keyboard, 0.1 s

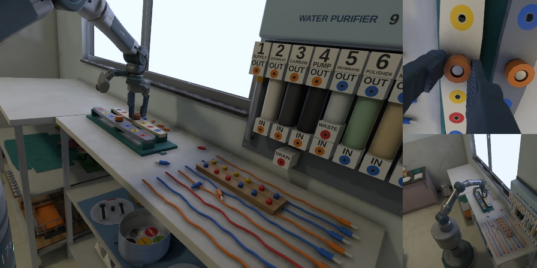R -254 288 953, 0 100 0, -83 0 -56, 31. Base. Camera 1197, 5 33 94, 99 -15 0

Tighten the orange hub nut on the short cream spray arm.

> d1 e1 x9
